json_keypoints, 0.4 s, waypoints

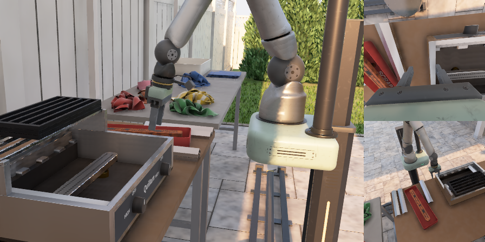R 424 161 128, 15 0 -99, 1 100 0, 58. Camera 111 1259 441, 20 -95 -26, -98 -21 3
{"arm": {"points": [405.6, 160.5, 246.8, 423.1, 121.9, 128.0, 424.3, 199.5, 128.3]}}

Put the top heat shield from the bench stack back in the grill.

{"arm": {"points": [380.5, 36.6, 222.1, 390.7, -2.4, 102.5, 391.7, 75.3, 102.6]}}
